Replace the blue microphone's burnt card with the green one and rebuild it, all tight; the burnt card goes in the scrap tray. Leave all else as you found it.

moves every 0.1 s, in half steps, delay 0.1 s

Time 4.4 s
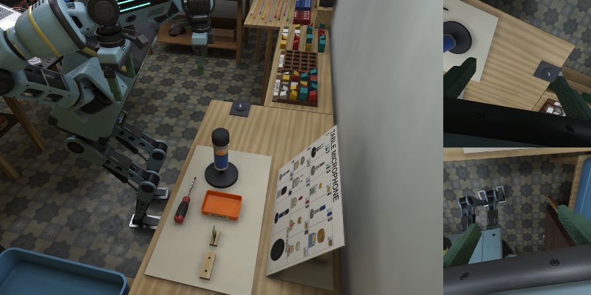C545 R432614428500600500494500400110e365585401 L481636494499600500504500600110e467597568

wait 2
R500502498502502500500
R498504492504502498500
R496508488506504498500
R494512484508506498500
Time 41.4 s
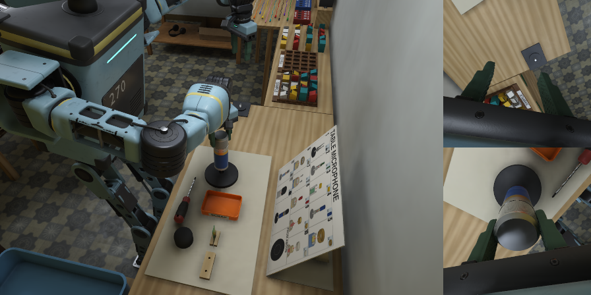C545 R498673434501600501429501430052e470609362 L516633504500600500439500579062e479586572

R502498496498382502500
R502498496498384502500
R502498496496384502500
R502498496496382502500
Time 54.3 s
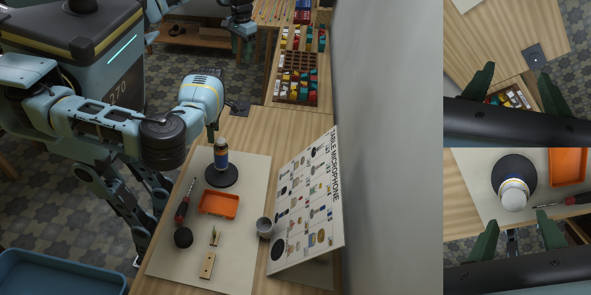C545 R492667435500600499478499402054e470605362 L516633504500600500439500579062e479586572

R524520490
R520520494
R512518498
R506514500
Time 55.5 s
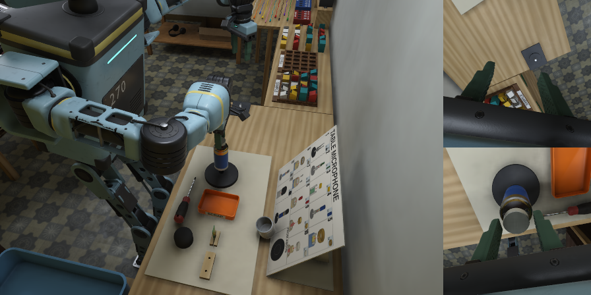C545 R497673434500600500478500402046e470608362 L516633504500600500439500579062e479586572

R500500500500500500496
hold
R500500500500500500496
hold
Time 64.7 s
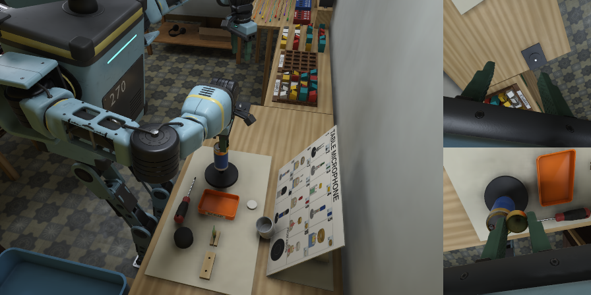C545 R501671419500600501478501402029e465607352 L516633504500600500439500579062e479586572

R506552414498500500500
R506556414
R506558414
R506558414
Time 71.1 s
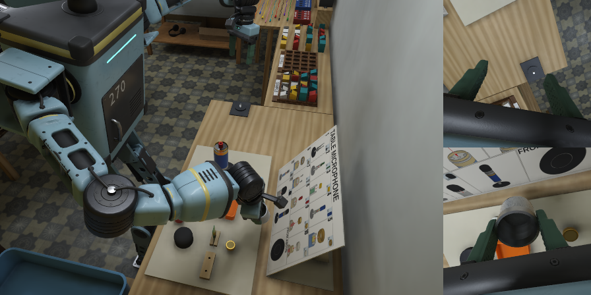C545 R527685378525593528478533408053e445618329 L515634495486598484430501572080e482589569

R468430592566506510500e474514482 L490508410452464548500
R470426592568506510500 L490504410450464548500
R470424592568506510500 L494502410450464548500
R470424590568506510500 L496504410450464548500
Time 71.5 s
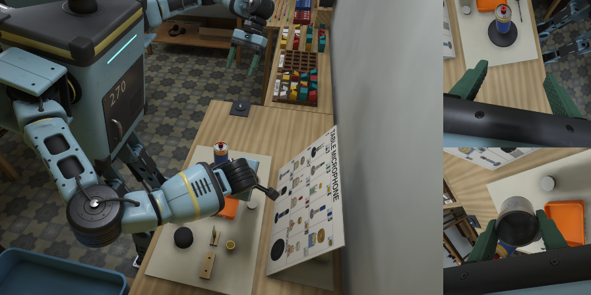C545 R521671395521575563472567431053e441621327 L513636478465579450415496553080e485595567

R470420590568506510500 L498502410450464546500e504552494
R472420588566506510500 L500500412450464548500e502556492
R472420584566506508500 L500498414452464548500
R474422580564506508500 L504498418452464546500
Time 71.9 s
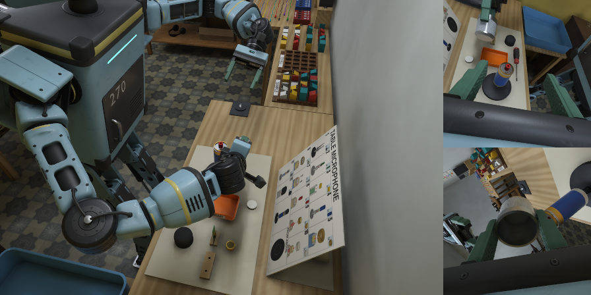C545 R513652416520532593463590477053e435634328 L513636456463535414408476531080e486611564

R478438562550504508500 L504498430458468540500
R486458542536504506500 L504500448466474532500
R494478522520502502500 L502498470480486518500
hold
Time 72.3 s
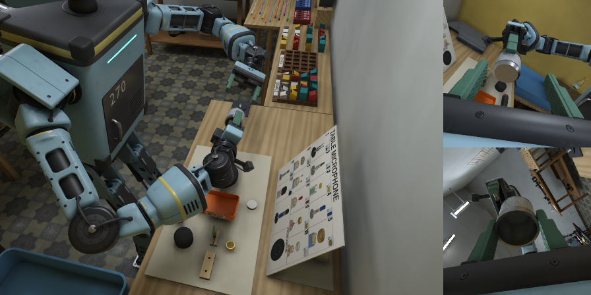C545 R509640428522501598458591508053e433643332 L514636442477501403412458520080e485624561

hold
R500502500
hold
hold
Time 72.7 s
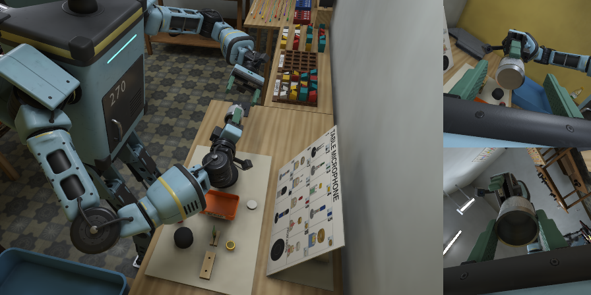C545 R509640428522500598459591509053e433643332 L514636442478500402412458520080e485625561

L494516486498500500500
L488530472494502500494
L484532464
L484522460496502500500
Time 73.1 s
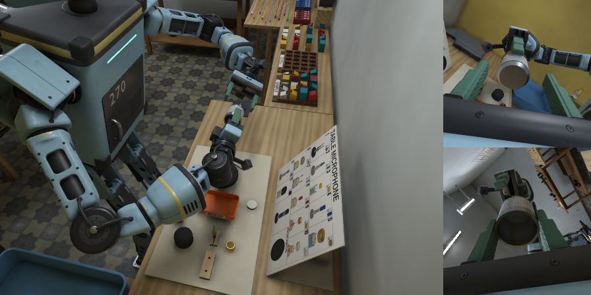C545 R509640428522500598459591509053e433643332 L512640438477498403412458522074e485628558

L484514458
L488506460
L492502470
L496500482
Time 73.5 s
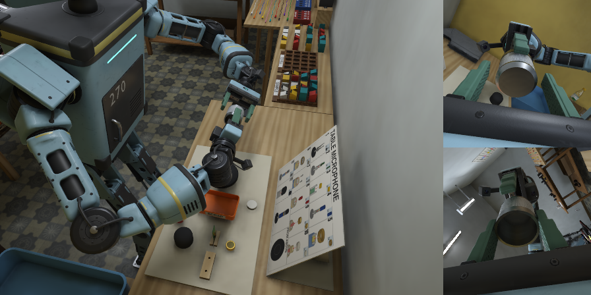C545 R509640428522500598459591509053e433643332 L509643429476496403412459523074e487633552

L496500492
L498500498
hold
L500500500500500502493
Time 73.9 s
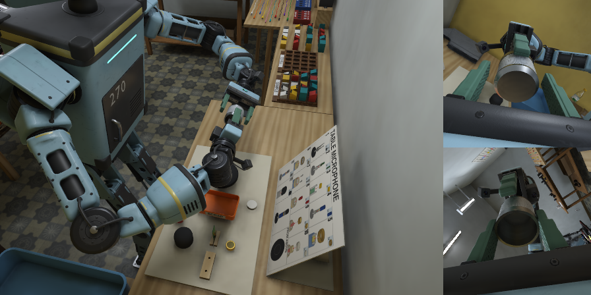C545 R509640428522500598459591509053e433643332 L509643428477496403412458523074e488633550

hold
L500500500500500500493
hold
L500500500500500500493
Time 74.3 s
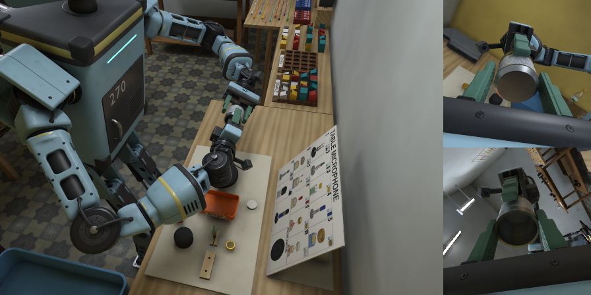C545 R509640428522500598459591509053e433643332 L508643428477496403412458523060e488633550

hold
L500500500500500500493
hold
L500500500500500500493
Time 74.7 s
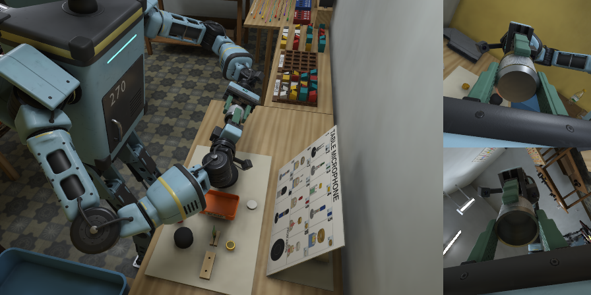C545 R509640428522500598459591509053e433643332 L509643428477496403412458523052e488633550

hold
hold
R500500500500500500521
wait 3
R496500486
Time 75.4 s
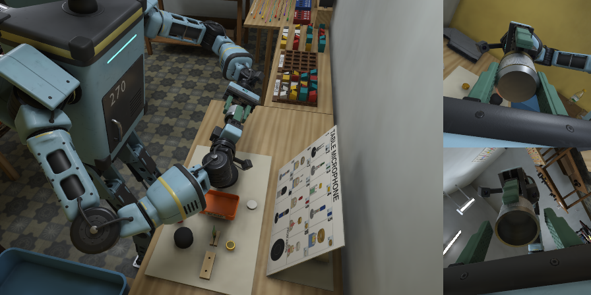C545 R509640428522500598459591509074e433643332 L509643428477496403412458523052e488633550

R490500462e478492480
R484506446496506506500e466476462
R476514444484512516500e458454446
R470522456474518526500 L494504504506506492500e508480504
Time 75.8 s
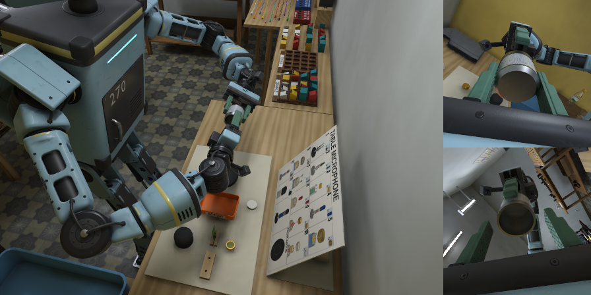C545 R507640421523502597457590508074e428641328 L509643428477496403412458523052e488633550

R470526472468522530500 L484510514516514480500
R472526480468524532500 L476516522522520474500
R474526480468524532500 L476522524524520472500
R476524482472522528500 L480520524524520472500
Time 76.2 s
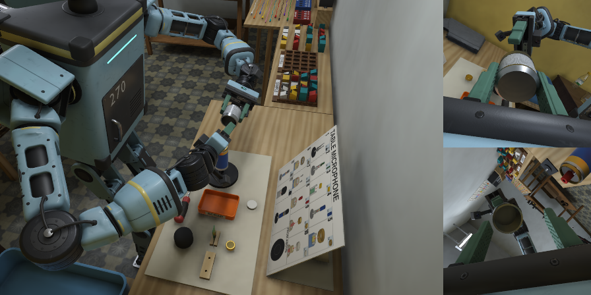C545 R501646414535529589439579498074e422623317 L505645430468509406410466527052e490626551

R476520482474520526500 L480518524522520474500
R474522482474520528500 L480518522522520474500
R472522482472522530500 L478518524524522472500
R470526482468524532500 L476520528526524468500e514440494
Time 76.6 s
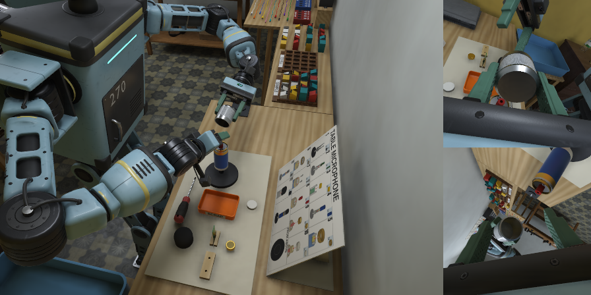C545 R494651410539557573422562494074e424603314 L500650436458535416409481538052e494613552

R468526480466526534500e520480508 L476522530528524466500
R462528476462530538500 L474524534532528462500
R452532472456536544500 L472526540538534456500
R446536470450538548500 L470530546542536450500
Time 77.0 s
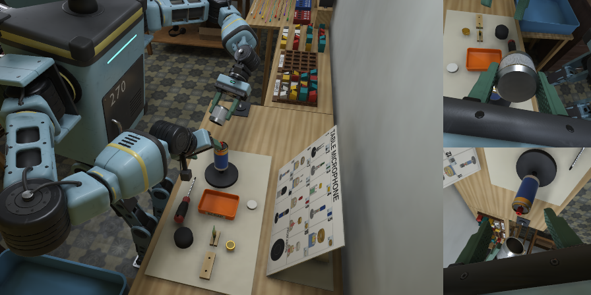C545 R486658405532583546407537499074e430598317 L494655443456564437416496554052e496599549

R446538472448538552500e584466552 L472530548544536448500
R450542478454534546494e580476556 L474530548544538448500
R454548484464528536500 L478530544542538448500
R460566494478518524494 L482530538540536452500
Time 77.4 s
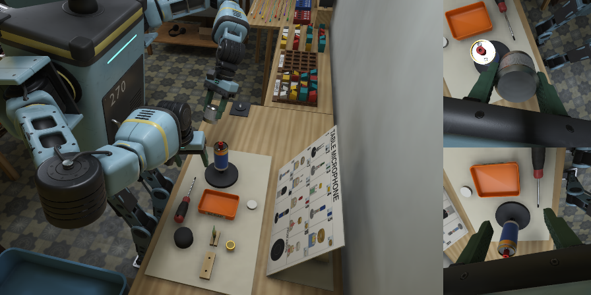C545 R476666400510599511401508515068e443594325 L489661453471591469432504573052e498587543

R468588506490506510500 L484534532538532456500e508446416
R474602514496500502494 L484548524528524466500
R480604520 L478568516512512484500
R484592520502500500494e516558522 L476590510
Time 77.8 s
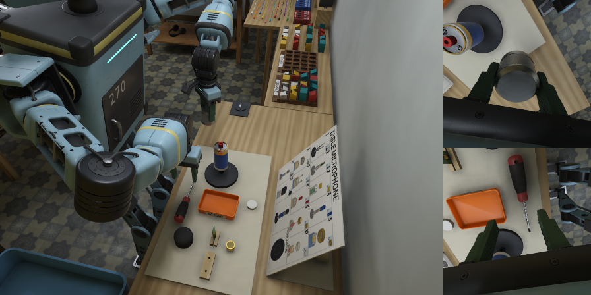C545 R468687401500600499403500522056e451607333 L485671461500600500453500589052e501579525

R488568516 L480602502
R494540508 L484604494e516586472
R496516502 L486598492e510596482
L488584496
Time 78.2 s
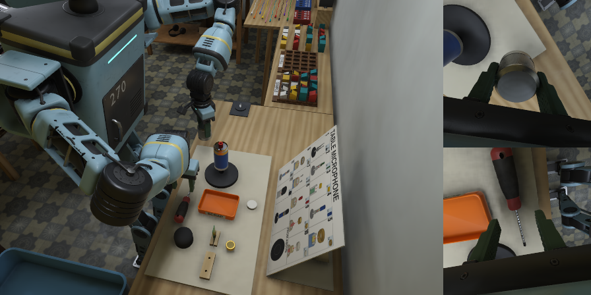C545 R466699404499600500403499523050e453613335 L481691461500600500454500589052e504591521

L494562498e500560494
L498542498e496552506
L500536500500498500500e494548510
L500528500
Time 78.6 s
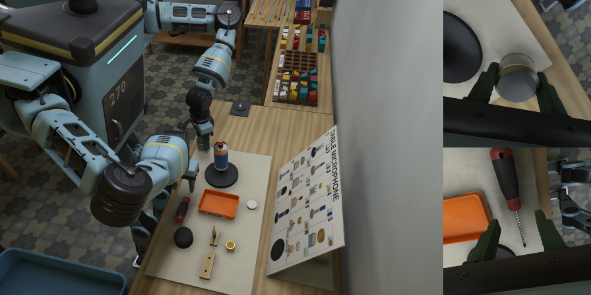C545 R466700404500600500403500523050e453613335 L479705461500600500454500589052e504607519

L500512500
hold
hold
hold
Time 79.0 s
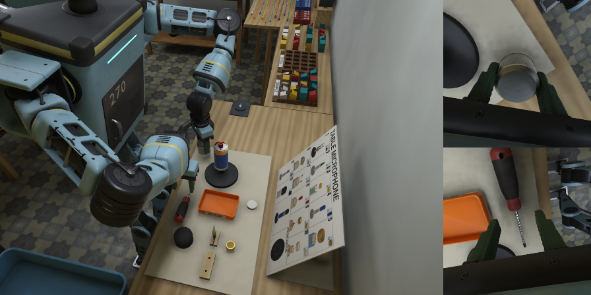C545 R466700404500600500403500523050e453613335 L479709461500600500453500588052e503611520

L500502500
L500506500
L500508500
L500508500
L498510500
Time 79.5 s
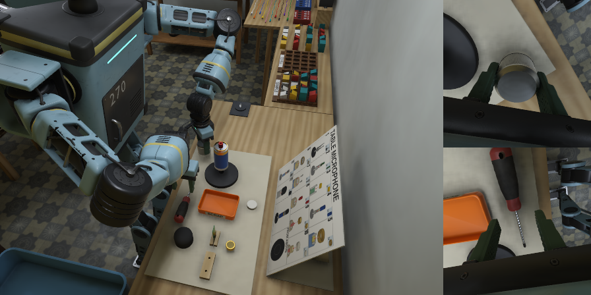C545 R466700404500600500403500523050e453613335 L479710461500600500453500588052e503612520

L498510500
L500510502
L500510502
L500508500500502500500
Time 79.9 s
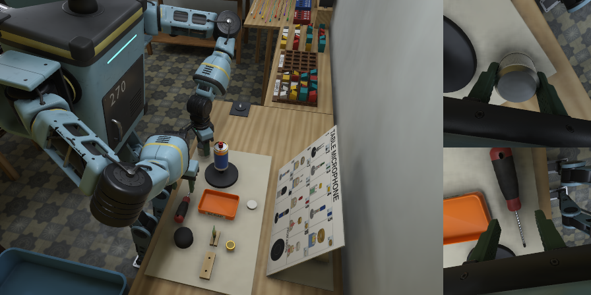C545 R466700404500600500403500523050e453613335 L479712461500600500453500589052e503613519

L500508498
L500500500500500500500
hold
hold
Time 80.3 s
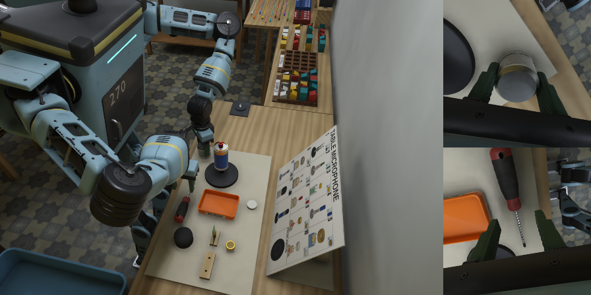C545 R466700404500600500403499523050e453614335 L479713461500600500454500589052e503614519

hold
hold
hold
R502526494500500500494 L502500500500500500520
R504552488500502500500
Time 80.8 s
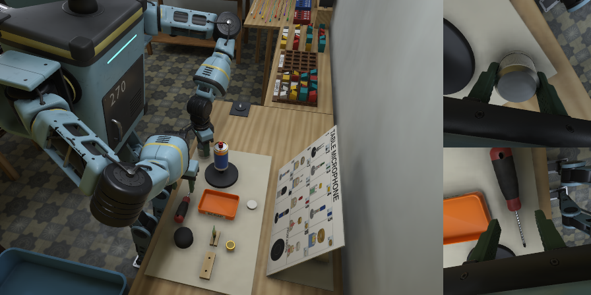C545 R466702404500600500403500523049e452615335 L479713461500600500454500589059e503613519

R502566488
R500566494
R500548498
R500526500498500498460 L500496500
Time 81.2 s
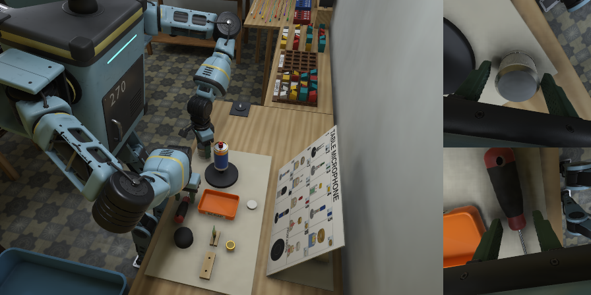C545 R467714402499600500403499524044e452621336 L479713461500600500454500589072e503614519

R500512500500500498460 L500476500
R498504500500500500470 L500450500
L502426502
L508410508
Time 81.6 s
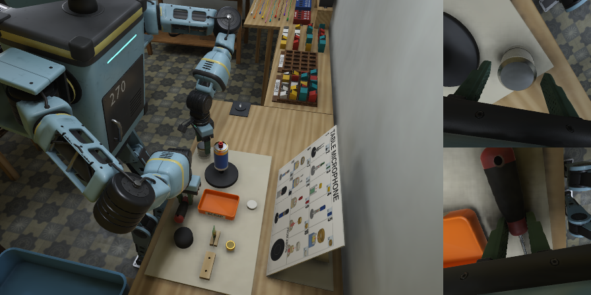C545 R467716402500600500403500524026e451623337 L479706461500600500454500589072e503610521

L520410526500498500500e496428544
L532416542500496500500
L540420550502494500500
L544422552502494500500
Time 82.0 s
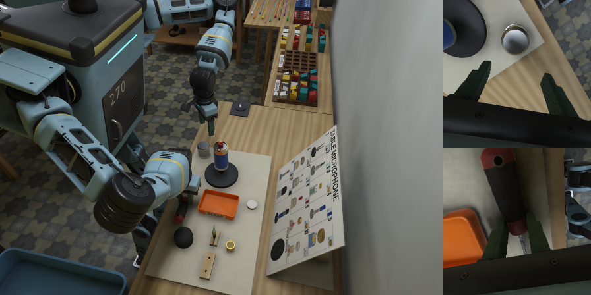C545 R467716402500600500403500524026e451623337 L484686467500600500452500588072e502595531

L546422552500494500500
L546424554500494500500
L544424554502494500500e460460568
L544424554502494500500e458464560
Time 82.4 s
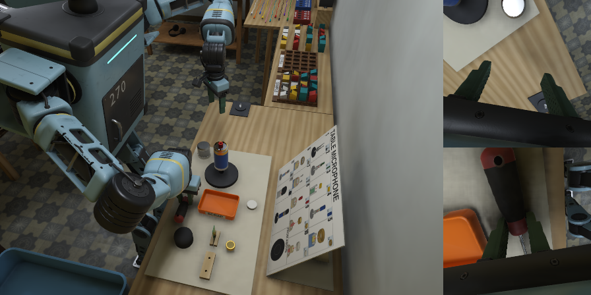C545 R467716402500600500403500524026e451623337 L495667481500600500447500585072e493582552

L544422554502494500500e456470558
L546422554502492500500e456476554
L544424552500492500500e458482546
L544424552500494500500
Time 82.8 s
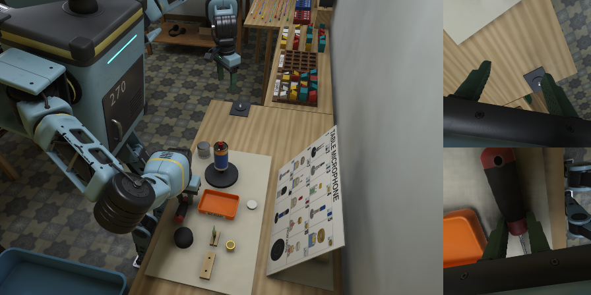C545 R467716402500600500403500524026e451623337 L504652491500600500443500582072e485578562

L544426552502494500500
L542430550502494500500
L532442540
L522460528502496500500
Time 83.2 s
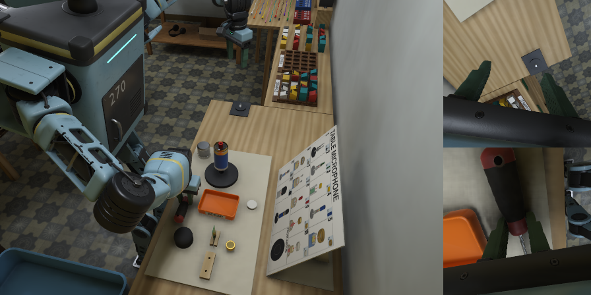C545 R467716402500600500403500524026e451623337 L514634503500600499440501580072e476575571

L512482514
hold
L500500500500500500500
L500500498
R500498500 L500500498500500500490
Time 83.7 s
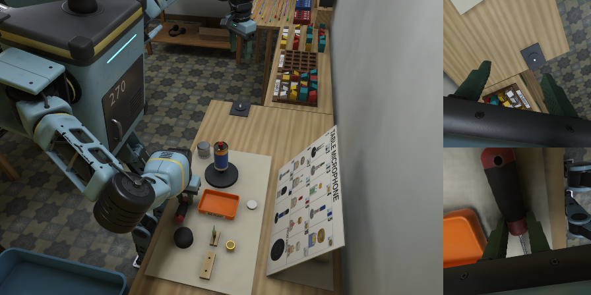C545 R467716402500600500403500524026e451623337 L515632504500600500439500579072e476575571

R500476500
R502446500e504464490
R502418502e506446486
R504402506500496500500e504440486 Le498494500
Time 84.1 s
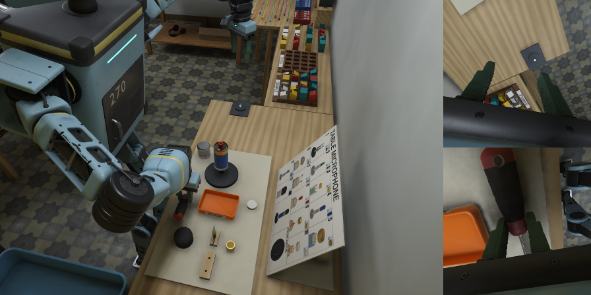C545 R467708402500600500403500524026e452616335 L515632504500600500439500579062e476575571

R512410516500480500500e510442498
R520428526502458498500e520448514
R528444536502434498500
R534454544502418498500
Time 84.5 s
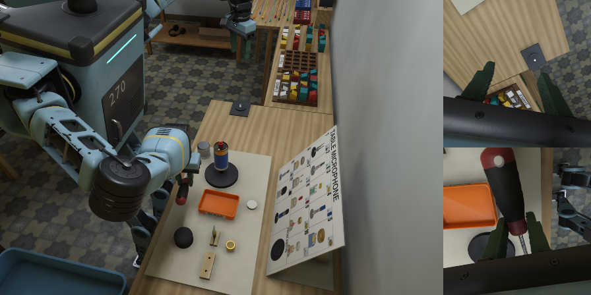C545 R470690406502600501400502501026e456605337 L515632504500600500439500579062e476574571

R538458548502412496500
R536460550502412494500
R536462550502412494500
R538460552500410492500e526464542
